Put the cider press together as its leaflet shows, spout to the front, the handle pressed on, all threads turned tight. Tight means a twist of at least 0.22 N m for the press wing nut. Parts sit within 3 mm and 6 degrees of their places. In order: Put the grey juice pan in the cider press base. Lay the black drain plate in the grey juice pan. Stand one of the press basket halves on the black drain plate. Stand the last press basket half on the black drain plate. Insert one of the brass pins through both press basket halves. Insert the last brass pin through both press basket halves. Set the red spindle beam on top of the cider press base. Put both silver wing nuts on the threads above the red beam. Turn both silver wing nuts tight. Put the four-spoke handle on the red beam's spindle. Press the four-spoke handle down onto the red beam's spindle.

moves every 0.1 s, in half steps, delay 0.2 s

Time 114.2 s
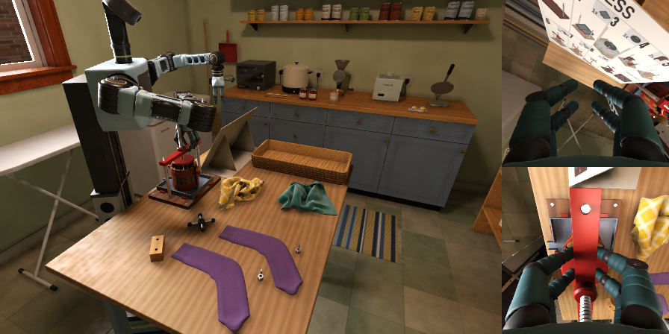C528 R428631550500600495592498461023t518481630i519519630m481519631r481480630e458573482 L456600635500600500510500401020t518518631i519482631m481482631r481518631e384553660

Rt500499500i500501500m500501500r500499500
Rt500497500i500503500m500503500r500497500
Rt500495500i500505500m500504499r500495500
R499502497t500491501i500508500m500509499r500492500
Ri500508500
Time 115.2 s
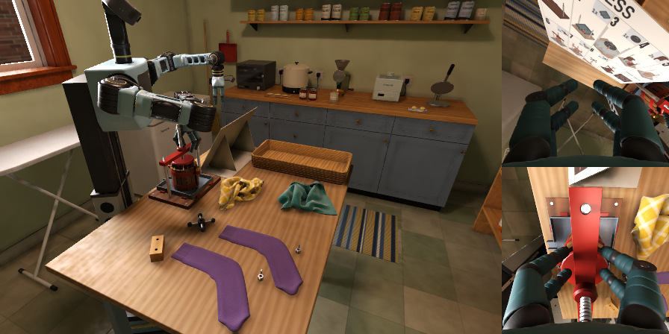C528 R427631550499600493592498461044t518470631i519530631m481530631r481471631e458574483 L456600635500600500510500401020t518518631i519482631m481482631r481518631e384553660

R504426500 L523498445500446500500
R518410503 L532498429500432500500
R554424512e510458498 L536498420500420500500
R591448517502500501500e509462489 L538498416500416500500
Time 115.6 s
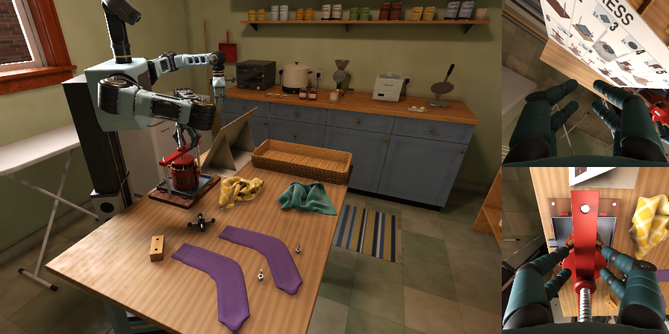C528 R428625550499600494592498461044t518470631i519530631m481530631r481470631e459570483 L458600631500600500527500404020t518518631i519482631m481482631r481518631e389553659

R613468495503500499500 L538498414500414500500
R615476464 L540498415500414500500
R592474420503500499500 L538498414500412500500
R568470385503500499500t500506500i500495500m500494500r500505500 L539498412500412500500e576488465
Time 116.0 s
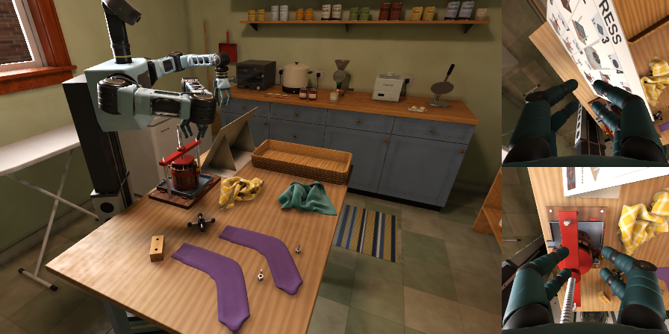C528 R443616550499600494592499461044t518470631i519530631m481530631r481470631e460565479 L466600617500600500569500428020t518518631i519482631m481482631r481518631e400552656

R547468363503500499500t500512500i500489500m500488500r500511500 L537498412501412498500
R535466354503500499500i500489500 L536498413501414498500
R532468353t500510497i500485496m500485496r500515496 L538498414501414498500
R532468353t500503500i500497500m500497500r500503500 L539498417500412500500
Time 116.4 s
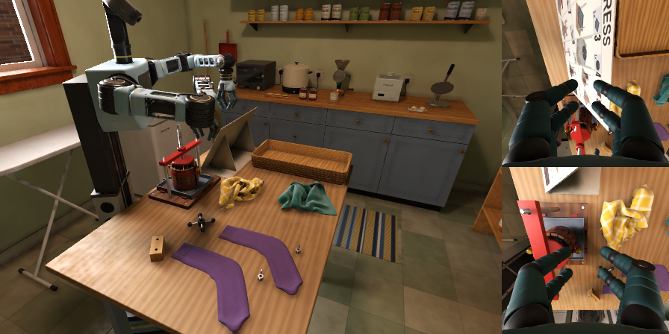C528 R453611532499600496592499461026t518479631i519522631m481522631r481478631e459563458 L472600604500600500594500466020t518518631i519482631m481482631r481518631e412551651

R530468352500500500500t500511496i500484494m500484494r500516494 L539498417500412500500
R532468353t500522489i500470483m500469482r500530483 L537498418500414500500
R530466352500500500500t500504499i500493498m500492498r500507498 L532498424501424498500
R530466352500500500500t500490504i500513505m500512505r500488505e400474386 L527498435501436498500
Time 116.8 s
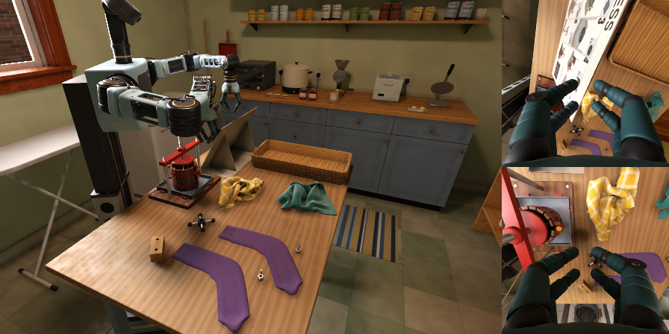C528 R458606510500600498592499461000t518492627i519505625m481506626r481494626e449561436 L478600592499600500599501511020t518518631i519482631m481482631r481518631e422550643

R529466354t500489505i500514506m500513505e397470400 L518500458499456497500
R530466356500500500500m500511504r500490504
R526470372i500505502m500505502 L501500492498490499500
R521474394500500500500r500498501
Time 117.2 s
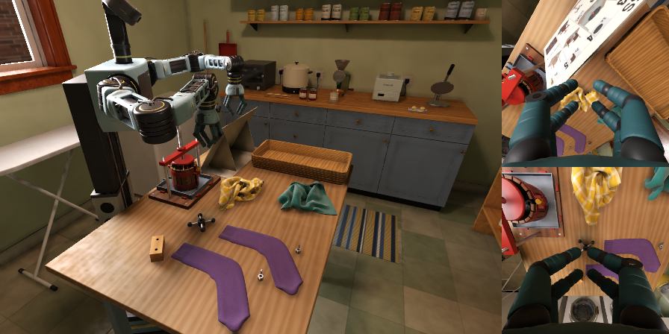C528 R463602491500600499592500461015t518484630i519515630m481515630r481485630e433556419 L482600584500600501593500537020t518518631i519482631m481482631r481518631e428550637

R512484429 L497498501
hold
hold
R500498496
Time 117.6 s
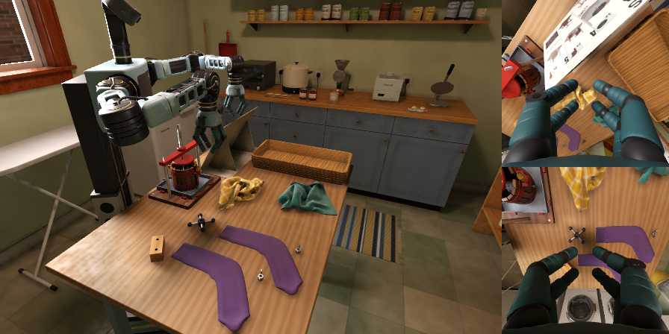C528 R466599475500600499592500461020t518482631i519518631m481518631r481482631e423555413 L482600583500600500592500540020t518518631i519482631m481482631r481518631e428550637

hold
hold
hold
B501505500
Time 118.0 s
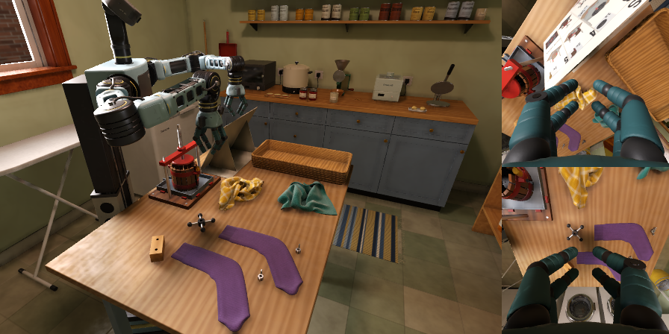C528 R467598474500600499592500461020t518482631i519518631m481518631r481482631e423555413 L482600583500600500592500539020t518518631i519482631m481482631r481518631e428550637

B502513500
B503524501
B504533501
B505543501
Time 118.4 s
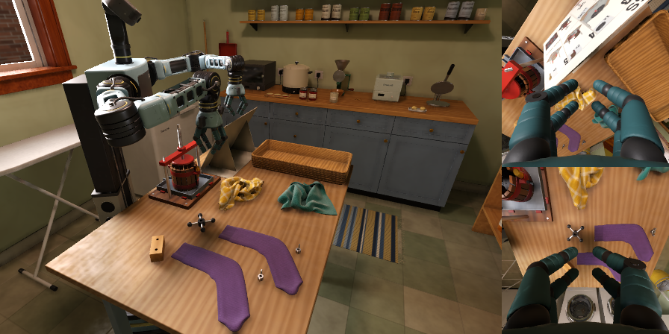C528 R467599477500600499592500461020t518482631i519518631m481518631r481482631e423555418 L482599586500600500592500539020t518518631i519482631m481482631r481518631e428550642

B506550501
B507557501
B508562502
B509566502
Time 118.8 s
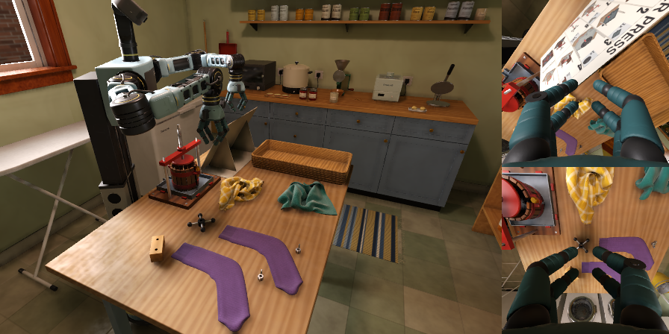C528 R466598502500600499592500461020t518482631i519518631m481518631r481482631e423555438 L482599611500600500592500540020t518518631i519482631m481482631r481518631e427550662

B509568502
B509570501
B509570501
B508568502
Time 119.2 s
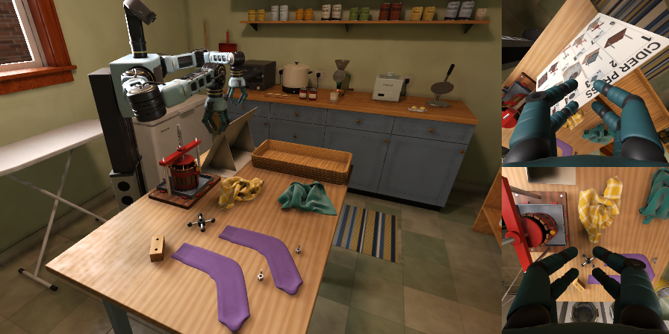C528 R467598527500600499592500462020t518482631i519518631m481518631r481482631e423555466 L482600636500600500592500540020t518518631i519482631m481482631r481518631e427550690

B508564502
B507559502
B507553501
B506545501
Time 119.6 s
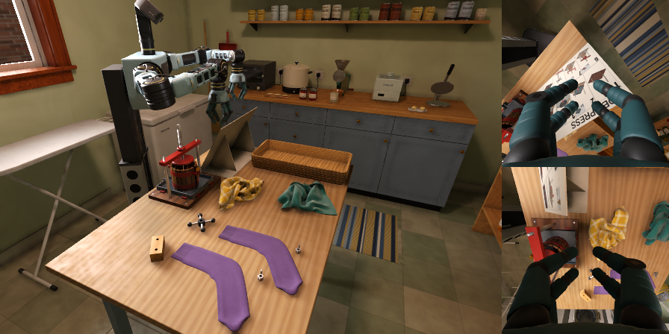C528 R466598555500600498593500462020t518482631i519518631m481518631r481482631e423555493 L480600664500600500591500541020t518518631i519482631m481482631r481518631e426550717

B505537500
B504528501
B502518500
B501508500
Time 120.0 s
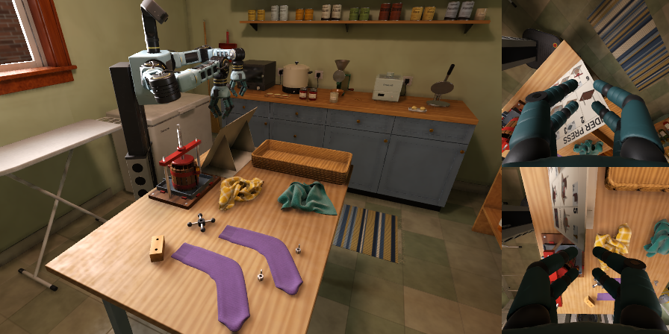C528 R466598572500600498593500462020t518482631i519518631m481518631r481482631e423555509 L480600682500600499591500541020t518518631i519482631m481482631r481518631e425550733

B500503498
B500504494
B499509488
B499514482
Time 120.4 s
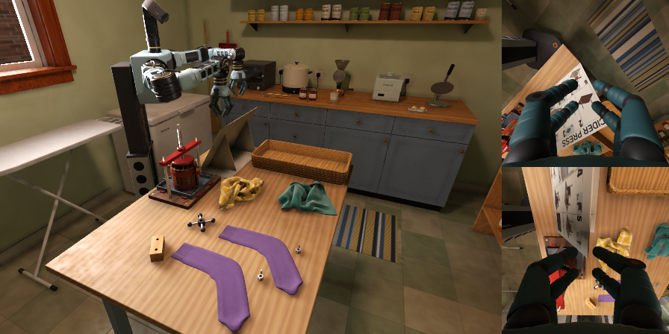C528 R465599572500600499592500461020t518482631i519518631m481518631r481482631e422555511 L481599681500600500592500540020t518518631i519482631m481482631r481518631e426550736

B498518476
B498522471
B498525466
B499529461
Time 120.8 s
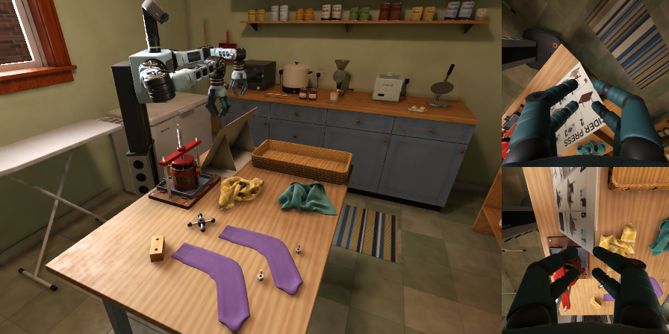C528 R461598573500600499590500456020t518482631i519518631m481518631r481482631e414555515 L482600682500600500594500534020t518518631i519482631m481482631r481518631e431550738

B498532456
B498536451
B498539446
B498543442
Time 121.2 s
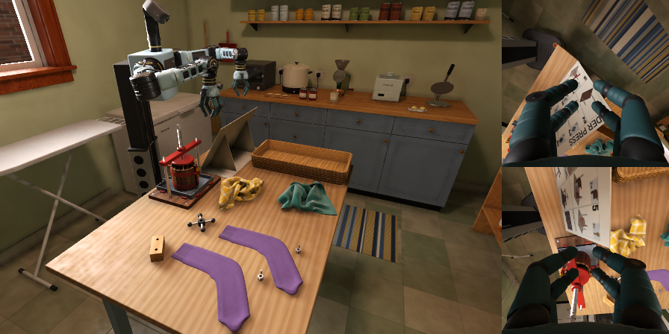C528 R451599574499600499584500445020t518482631i519518631m481518631r481482631e397555522 L485600679500600500597500523020t518518631i519482631m481482631r481518631e441550742

B498546438
B498549434
B498552430
B498554426
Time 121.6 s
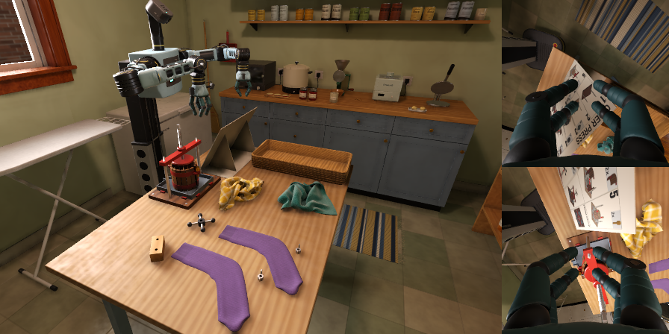C528 R437598579499600499573500432020t518482631i519518631m481518631r481482631e375555537 L489599676500600500600500505020t518518631i519482631m481482631r481518631e457550746

B498557423
B498559420
B498561418
B499562415
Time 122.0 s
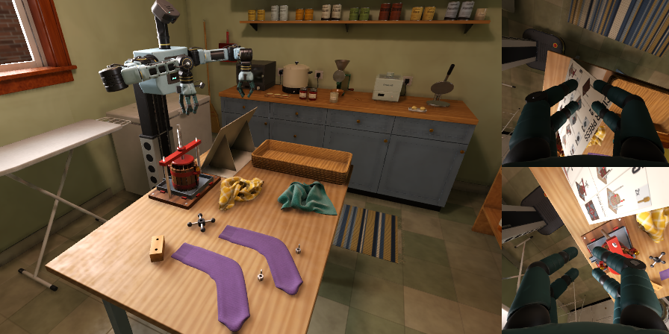C528 R419598589499600499554500416020t518482631i519518631m481518631r481482631e352555560 L494599670500600500598500481020t518518631i519482631m481482631r481518631e477550746

B499564413
B499566411
B499567410
B499567409
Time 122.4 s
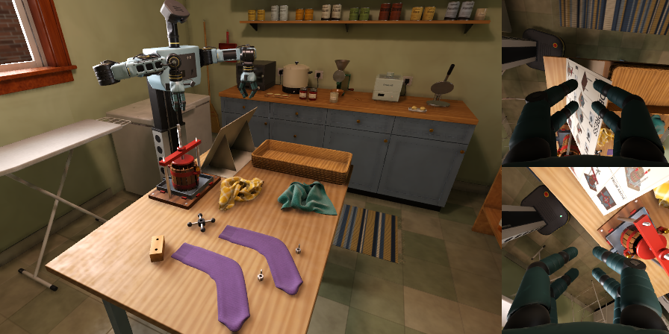C528 R407598601499600499535500406020t518482631i519518631m481518631r481482631e333555591 L497599664500600500592500460020t518518631i519482631m481482631r481518631e499550741

B499567409
B498568408
B499568408
B499568408
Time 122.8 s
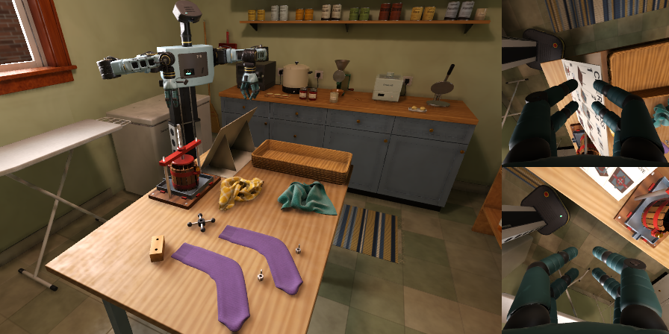C528 R394598621499600500506500400020t518482631i519518631m481518631r481482631e321555628 L499599656500600500576500435020t518518631i519482631m481482631r481518631e521550730

B499567409
B498567409
B499566411
B499565412
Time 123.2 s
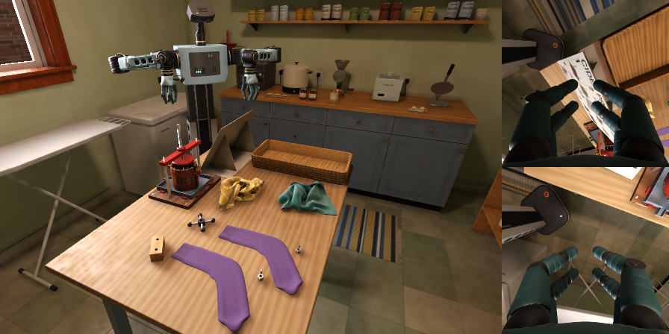C528 R389598639499600500483500401020t518482631i519518631m481518631r481482631e319555667 L499599649500600500560500420020t518518631i519482631m481482631r481518631e538550714

B499563415
B499562415
B499560419
B498557422
